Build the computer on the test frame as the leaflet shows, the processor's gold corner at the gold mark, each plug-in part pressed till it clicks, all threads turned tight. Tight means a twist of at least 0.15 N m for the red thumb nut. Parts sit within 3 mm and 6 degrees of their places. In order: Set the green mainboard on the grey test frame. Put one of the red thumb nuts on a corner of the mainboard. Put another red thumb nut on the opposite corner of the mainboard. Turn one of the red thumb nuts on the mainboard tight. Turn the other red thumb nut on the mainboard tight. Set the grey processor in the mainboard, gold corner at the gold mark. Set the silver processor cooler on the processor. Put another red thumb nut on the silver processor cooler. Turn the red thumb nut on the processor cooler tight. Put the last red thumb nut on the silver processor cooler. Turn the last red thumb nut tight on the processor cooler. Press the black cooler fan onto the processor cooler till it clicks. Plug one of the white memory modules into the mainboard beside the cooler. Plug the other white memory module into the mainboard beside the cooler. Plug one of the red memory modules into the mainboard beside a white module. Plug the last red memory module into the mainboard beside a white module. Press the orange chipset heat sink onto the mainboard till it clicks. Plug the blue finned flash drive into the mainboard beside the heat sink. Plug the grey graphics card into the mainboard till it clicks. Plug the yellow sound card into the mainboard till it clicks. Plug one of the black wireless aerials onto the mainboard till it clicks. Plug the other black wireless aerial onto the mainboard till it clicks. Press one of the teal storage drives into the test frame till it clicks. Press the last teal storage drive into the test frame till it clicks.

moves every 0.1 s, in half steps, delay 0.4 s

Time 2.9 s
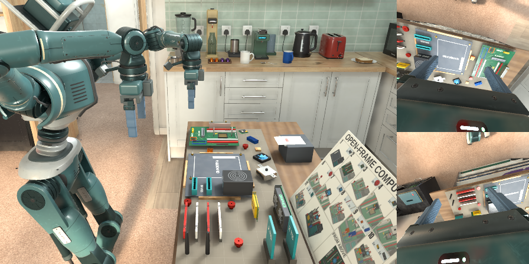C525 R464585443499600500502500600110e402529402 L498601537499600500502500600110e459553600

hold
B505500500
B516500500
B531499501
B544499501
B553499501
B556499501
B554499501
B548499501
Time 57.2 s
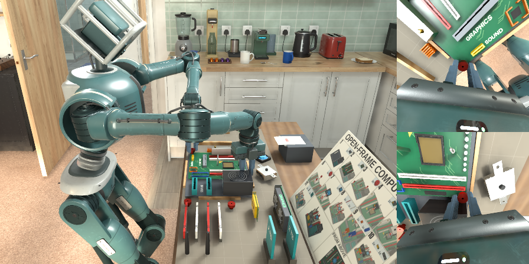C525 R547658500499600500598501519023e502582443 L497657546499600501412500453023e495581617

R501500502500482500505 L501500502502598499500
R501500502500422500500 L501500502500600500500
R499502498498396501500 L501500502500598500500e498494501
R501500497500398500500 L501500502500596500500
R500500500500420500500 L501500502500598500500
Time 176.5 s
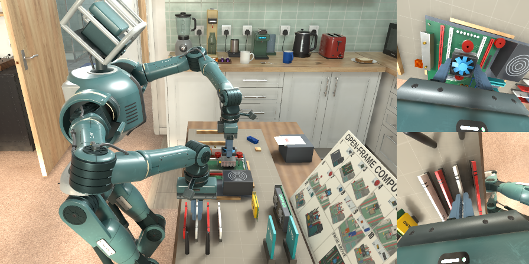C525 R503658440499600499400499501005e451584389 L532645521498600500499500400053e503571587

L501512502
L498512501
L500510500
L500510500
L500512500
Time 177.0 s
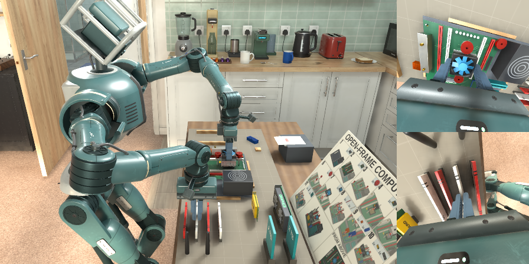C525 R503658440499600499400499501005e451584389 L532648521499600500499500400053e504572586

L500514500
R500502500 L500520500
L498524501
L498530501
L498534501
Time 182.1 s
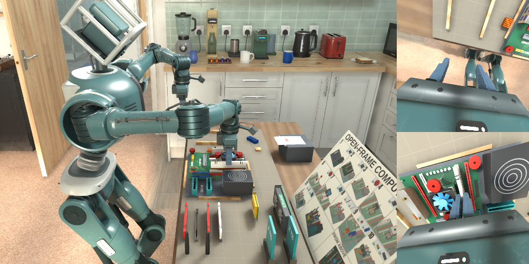C525 R531652509500600500500500400005e501579442 L486630587500600500499500400062e449578651

hold
R500502500
R500504500
R499508503501498502500
R499510503
R500510500500500500500
R499510498
R499516498
R500516500
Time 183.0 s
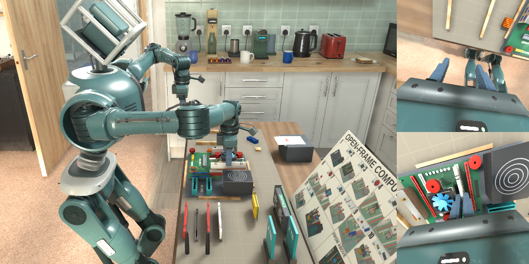C525 R531653510500600500500500400005e501580442 L486630587500600501499501400062e449578651

R500518500
R500524500
R500528500
R500532500
R500538500
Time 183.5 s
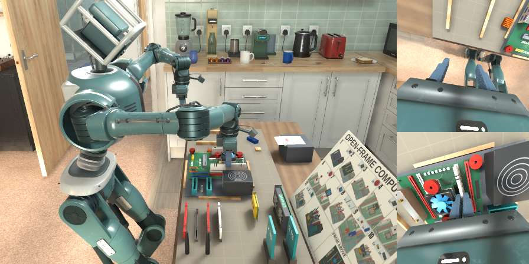C525 R531654510500600500500500400005e501581442 L486630587500600501499501400062e449578651

R500542500
R504502500500500500500
R503502501500500500500
hold
hold
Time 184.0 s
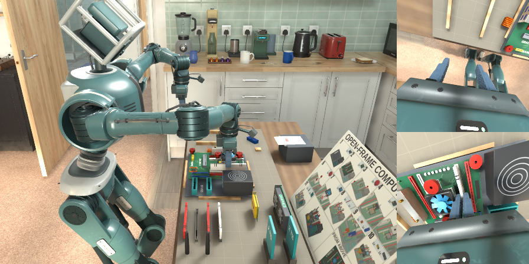C525 R531654510501600500500500400005e501581443 L486630587501600501499501400062e449578651

hold
hold
R503500501
R501498502
R501496502
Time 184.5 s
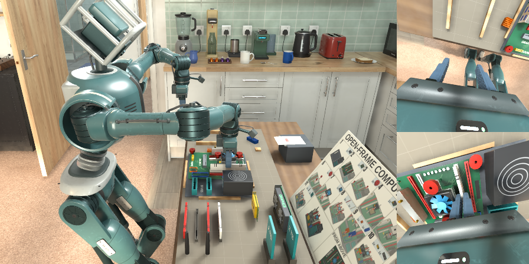C525 R531654510500600500500500400005e501581443 L486630587500600501499501400062e449578651

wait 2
R503496501500498500510
R503496501500498500505
R500498500
hold
R499488498
R499464498
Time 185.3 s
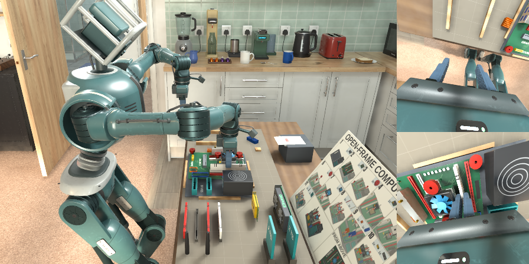C525 R531654510500600500500500400010e501581443 L486630587500600501499501400062e449578651

R496448480500490500500
R490444444501472502500
R486456412500454500500
R483480393500440500500
R484496391500432500511
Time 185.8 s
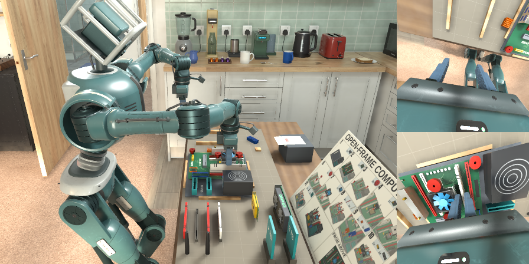C525 R531650510500600500501500400009e501579442 L487630587500600501499501400062e449578651

R484502395500428500500
R484504399498428501500e445508425
R484506404498428501500e443506433
R485506406498430501500
R486506407498434501500
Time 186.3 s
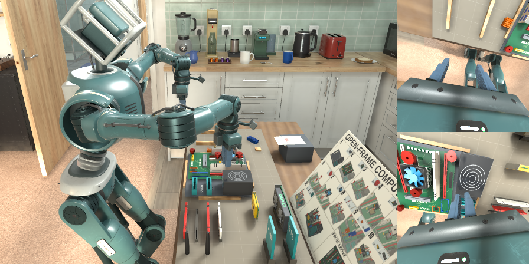C525 R527641486500600501545501411014e491576421 L486630587500600500499500400062e449578651

R486510412500440500500
R487516418500448500500
R488522429498458501500
R492528443498466501500
R494534460499474498500
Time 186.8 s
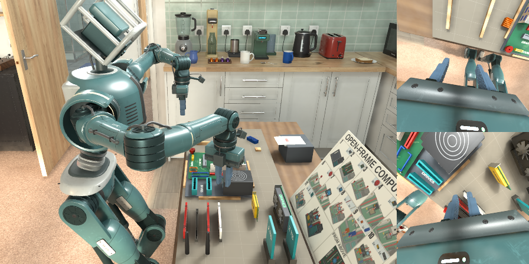C525 R523642459499600500591501458020e474580402 L486630587500600500499500400062e449578651

R496534477499482498500
R499528489500490500500
R500520496500496500500
R502512499500498500500
hold
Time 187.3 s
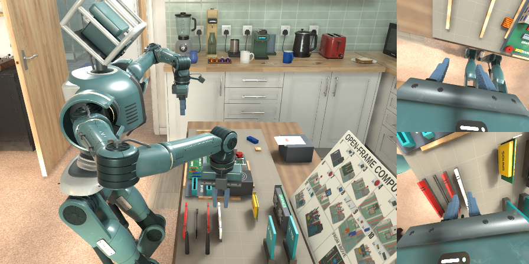C525 R520650441499600500600501496020e462585394 L486630587500600500499500400062e449578651

hold
R500500500
hold
hold
R500510500e504494503
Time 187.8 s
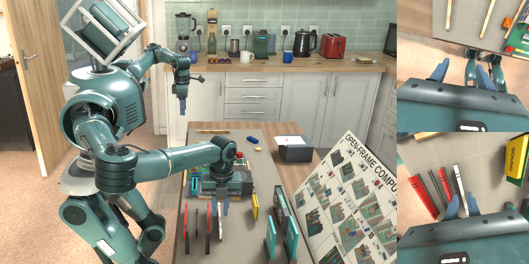C525 R520654440499600500600501500020e462586394 L486630587500600501499501400062e449578651

R498520501
R501520502
R500514500
R500508500
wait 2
R500498500500500500480
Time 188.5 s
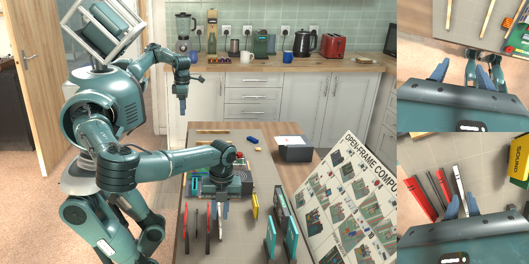C525 R520657440499600500600501500020e463586394 L487630587500600501499501400062e449578651

hold
hold
hold
hold
hold
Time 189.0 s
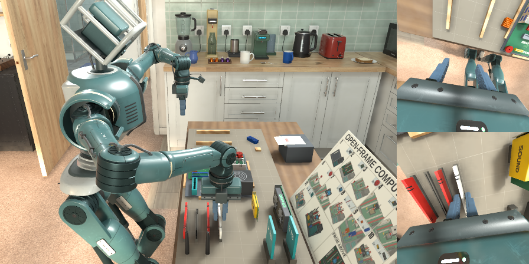C525 R520658440499600500600501500010e463586394 L486630587500600501499501400062e449578651

R501472502500504500500
R501442511500510500500
R503422539500524500500
R508418573500536500500
R513438602500548500500
R513466620501556502500e578466564
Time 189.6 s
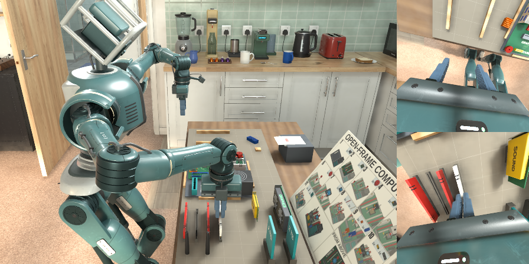C525 R520653441499600500600501497005e462586394 L487630587500600501499501400062e449578651

R514484627501562502500
R515490628500566500500
R515492628502568499500
R517494627502570499500
R515494628502568499500e556480606
